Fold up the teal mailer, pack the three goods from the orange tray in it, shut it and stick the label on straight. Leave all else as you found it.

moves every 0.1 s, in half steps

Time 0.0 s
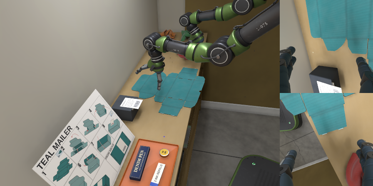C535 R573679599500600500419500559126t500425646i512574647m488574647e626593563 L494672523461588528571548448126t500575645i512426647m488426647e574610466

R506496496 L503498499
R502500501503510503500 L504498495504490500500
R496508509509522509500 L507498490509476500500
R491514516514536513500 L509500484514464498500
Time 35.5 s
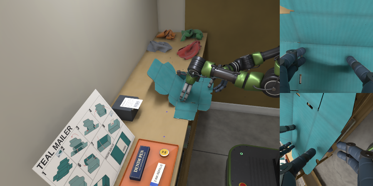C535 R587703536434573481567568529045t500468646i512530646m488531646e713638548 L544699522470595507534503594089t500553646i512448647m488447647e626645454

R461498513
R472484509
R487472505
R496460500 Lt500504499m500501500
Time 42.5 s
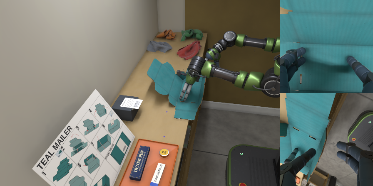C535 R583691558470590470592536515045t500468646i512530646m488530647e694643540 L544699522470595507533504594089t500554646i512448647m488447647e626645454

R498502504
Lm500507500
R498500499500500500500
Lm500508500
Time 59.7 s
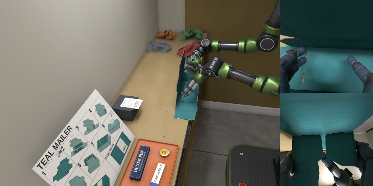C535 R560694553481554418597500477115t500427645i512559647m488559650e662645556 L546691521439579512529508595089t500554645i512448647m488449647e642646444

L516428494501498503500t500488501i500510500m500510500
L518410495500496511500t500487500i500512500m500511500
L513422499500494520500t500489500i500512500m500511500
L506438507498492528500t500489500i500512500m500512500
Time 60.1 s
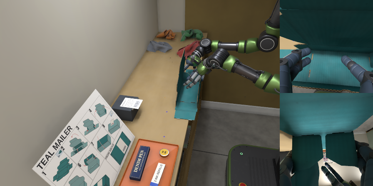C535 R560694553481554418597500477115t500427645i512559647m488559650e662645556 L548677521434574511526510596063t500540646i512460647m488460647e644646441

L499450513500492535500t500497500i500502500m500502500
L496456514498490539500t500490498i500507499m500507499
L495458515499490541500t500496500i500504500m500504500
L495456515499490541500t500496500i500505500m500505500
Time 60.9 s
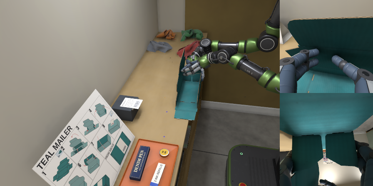C535 R560694553481554418597500477115t500426645i512558647m488559650e662645556 L542664526411545503512518598032t500523644i512474645m488475646e645646440

L444498517
L445502515t500508502
Ri500473500m500493501 L448506514
L461504509t500506501m500499500
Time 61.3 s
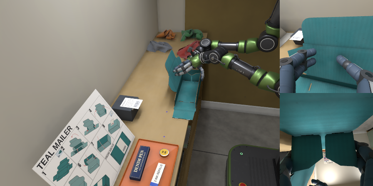C535 R559694553480554418597499476115t500425645i512558647m488558650e662645556 L532665528411545503513518598044t500531646i512470646m488470646e639646446

hold
hold
L503500499
L522496495
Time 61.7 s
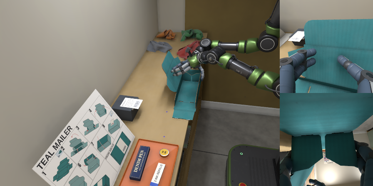C535 R559694553480554418597499476115t500425645i512558647m488558650e663645555 L531665529411544504513518598046t500533645i512470646m488470646e638646447

L542494488
L560492483
L561494477
L545502454499514497500t500500501
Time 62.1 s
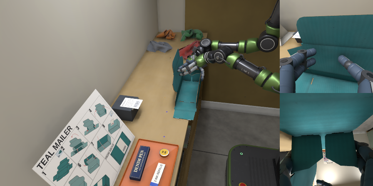C535 R560694553480554418597500476116t500426645i512558647m488558650e663645555 L540663526411544504513518598047t500535646i512470646m488470646e643646442

L525514430498528495500t500498500
L509522412497540492500
L504522408499544493500t500498499
L505522410499544493500
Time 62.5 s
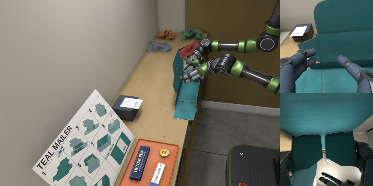C535 R560694553480554418597500476116t500426645i512558647m488558650e662645556 L542668512416549523536518592045t500532645i512470646m488470646e653645435

L504522414501544494500t500499500
L500526421501544494500
L493530427501546494500
L484538438499546493500
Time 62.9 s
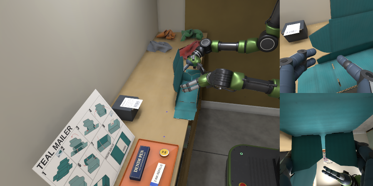C535 R560694553480554418597500477116t500426645i512558647m488558650e662645556 L542672498427552545560516579045t500532646i512470646m488470646e657645440

L477546448497544492500
L470552460497544492500
L464558468497544492500
L456560480497540492500
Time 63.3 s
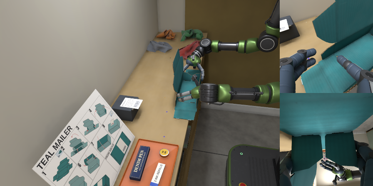C535 R560694553480554418597500477116t500426645i512558647m488558650e662645556 L537682492444555562579514560045t500532646i512470646m488470646e643646444

L452562494497534492500
L456554520498522495500
L468542543
L487524558
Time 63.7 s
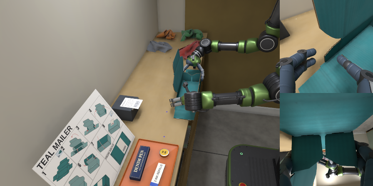C535 R560694553480554418597500477116t500426645i512558647m488558650e662645556 L530691496454557568586512549045t500532646i512470646m488470646e627645445

L507510558
L523502537502496495500
L531498514507492490500
L528494497513484482500
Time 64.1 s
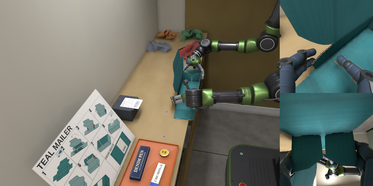C535 R560694553481554418597500477116t500426645i512558647m488558650e662645555 L533692502454557568585508552045t500532646i512470646m488470646e628645446

L522492495517478477500
L521492496519476471500
L521490498520476470500
L522490499520476470500m500501500
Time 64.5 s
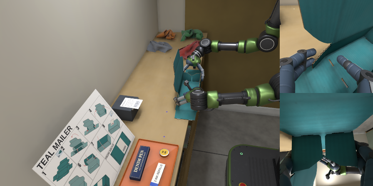C535 R560694553481554418597500477116t500426645i512558647m488558650e662645556 L536691501454558568577487563045t500532646i512470646m488468647e633646445

L524490500522474470500
L527490503522474470500
L529490509522476470500m500503500
L533492515519480473500
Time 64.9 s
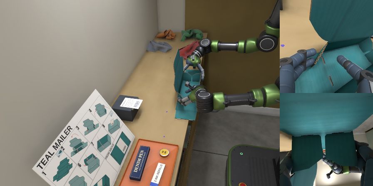C535 R560694553481555418597500478116t500426645i512558647m488558650e662645556 L541689502455557568562466570046t500532646i512470646m488468647e639646444

L534494522518482475500
L533494528514488478500m500504499
L530494535513494480500
L523494541513498482500m500504499
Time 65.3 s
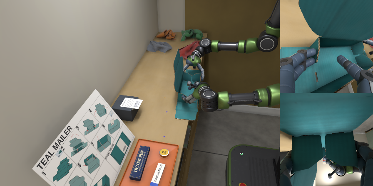C535 R560694553481555418597500478116t500426645i512558647m488558650e662645556 L546688507458558570552452571046t500532646i512470646m488467647e644646444

Ri500475500 L516494547511498481500
L508496552510498483500m500507499
Ri500473500 L500496555509496484500m500508499
L488496552506492492500i500503500m500502500
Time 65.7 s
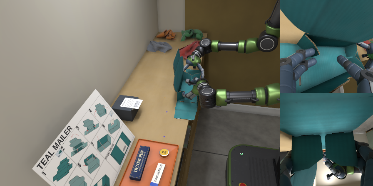C535 R560694553481554418597500477116t500426645i512558647m488558650e662645556 L547688516462558572545443569045t500532646i512467647m488472646e643646444

L482496545504488495500i500504500m500498500
L487498529
L493498515
Li500502500
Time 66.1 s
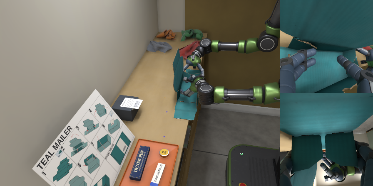C535 R560694553480554418597500476116t500426645i512558647m488558650e662645556 L545687521459558571541442571044t500532646i512470647m488470646e641646444

hold
Li500501500
hold
hold
Li500499500
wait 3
Li500499500
hold
hold
Li500498500
hold
hold
L511480496
L520458494
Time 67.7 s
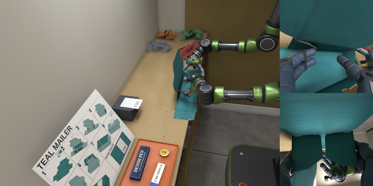C535 R560694553480554418597500476116t500426645i512558647m488558650e662645556 L545687521459558571541442570045t500532646i512469646m488470646e641646444

L528442491
L529442489501498498500
L525456478507496490500i500501500
L520472465514494478500
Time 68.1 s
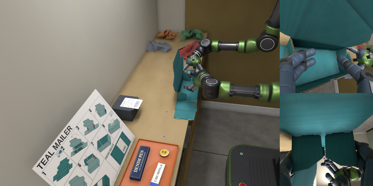C535 R560694553480554418597500477116t500426645i512558647m488558650e662645556 L549677519460558571539441571045t500532646i512469646m488470646e647646442

L518484455520492470500
L518488451523492464500
L518488451523490464500
L518488451523492464500
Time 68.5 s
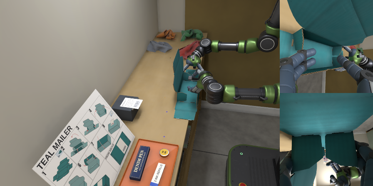C535 R560694553480554418597500477116t500426645i512558647m488558650e662645556 L552675511467556576522426564045t500532646i512470646m488470646e651646443

L518488451522490466500
L518490451523492464500
L518490451522490466500
L519492452522492466500
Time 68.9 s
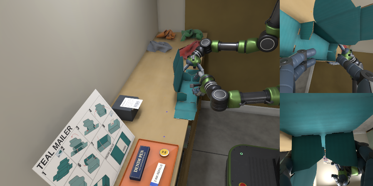C535 R560694553480554418597500477116t500426645i512558647m488558650e662645556 L555673503475551582502416554045t500532646i512470646m488470646e654645444

L531506446517492472500
L543520443513496482500
L543538449
L534548463
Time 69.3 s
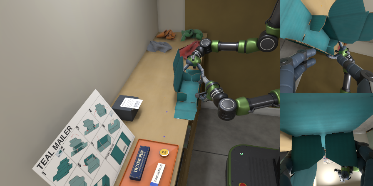C535 R560694553480554418597500477116t500426645i512558647m488558650e662645556 L561675493478547586489412546045t500532646i512470646m488470646e659644446

L516556479
L501556492
L482540501500498500500
L466522507
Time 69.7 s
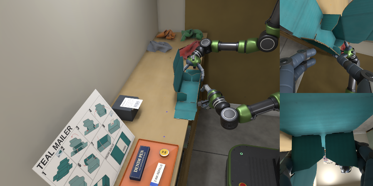C535 R560694553480554418597500477116t500426645i512558647m488558650e662645556 L562685491478547586489412545045t500532646i512470646m488470646e657645447

L457508509500494500500
L453502512500490500500
L455500517500488500500
L457500522502488501500
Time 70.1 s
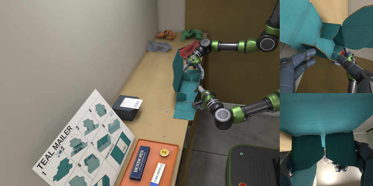C535 R560694553480554418597500476116t500426645i512558647m488558650e662645556 L554686493474547585487411545045t500532646i512470646m488470646e652646445

L462500531502488501500
L468500536504488502500
L476500544501490503500
L486500546501494503500
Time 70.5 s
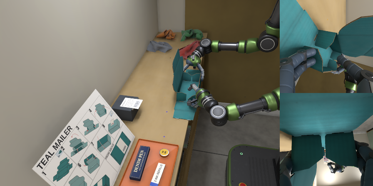C535 R560694553480554418597500476116t500426645i512558647m488558650e663645555 L548686499469545583484411542045t500532646i512470646m488469646e649646444

L496500549498506504500m500500501
L504500550498518505500m500501501
L513500550495530506500m500503501
L520500544492536507500
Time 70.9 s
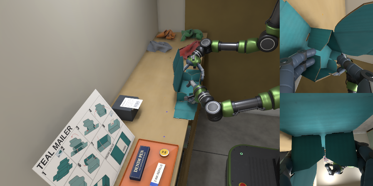C535 R560694554480554418597500476116t500426645i512558647m488558650e663645556 L548686507474546585490411545046t500532646i512470646m488468647e645646444

L525498533489540510500m500503500
L526498525487540514500
L526498520486540516500
L528500517486540516500
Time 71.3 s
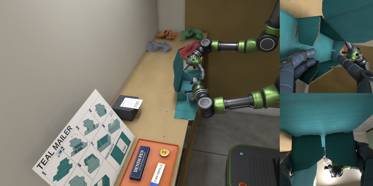C535 R560694553481554418597500477116t500426645i512558647m488558650e662645556 L552686513490551585508415552045t500532646i512470646m488470647e638646445

L528500515486540516500
L528500510489536515500
L519498506493526510500
hold
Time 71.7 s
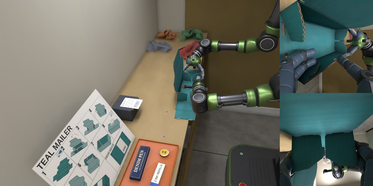C535 R560694553481554418597500477116t500426645i512558647m488558650e662645556 L557687515503557582527420554044t500532646i512470646m488470647e632646446

hold
hold
hold
Lm500500499
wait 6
Lm500500501
hold
hold
hold
L500480500502496495500
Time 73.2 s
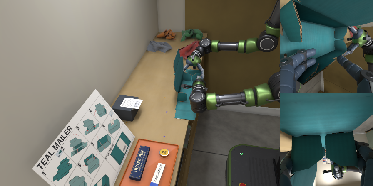C535 R560694553481554418597500477116t500426645i512558647m488558650e662645556 L557686515505557582528421554045t500532646i512470646m488469647e632646446

L499460502507492490500
L497442501508488486500
L499442497509486484500m500501499
L502456481513482480500
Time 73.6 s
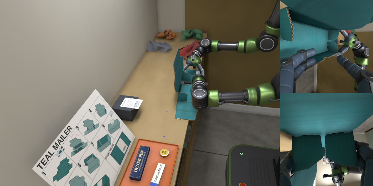C535 R560694553481554418597500478116t500426645i512558647m488558650e662645556 L556677515504553585518416551045t500532646i512470646m488470647e634646445

L508478462517478472500m500501499
L510492448520476470500
L512496444520476470500
L512496444520474470500
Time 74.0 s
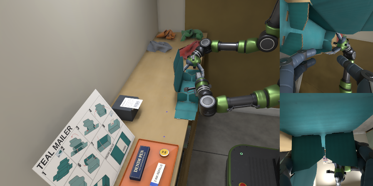C535 R560694553481554418597500477116t500426645i512558647m488558650e662645556 L558675507500542591496410542045t500532646i512470646m488470646e641646444

L514498445518474469500
L514504445518474469500
L512514444518474469500
L512528444518476469500
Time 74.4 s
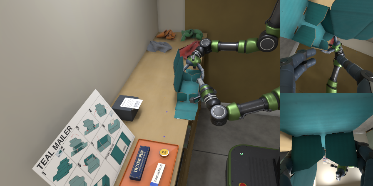C535 R560694553481554418597500477116t500426645i512558647m488558650e662645556 L559676497493533594472409530045t500532646i512470646m488470646e649646445

L512540444518476469500
L510554443518476469500
L510564443518474469500
L510570443518474469500
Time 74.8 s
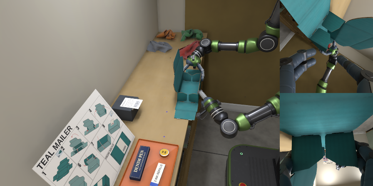C535 R560694553481554418597500477116t500426645i512558647m488558650e662645556 L561685487484524596452413513045t500532646i512470646m488470646e652646446

L510572443518474469500
L510572443518474469500
L510572443518474469500
L512572444518474469500
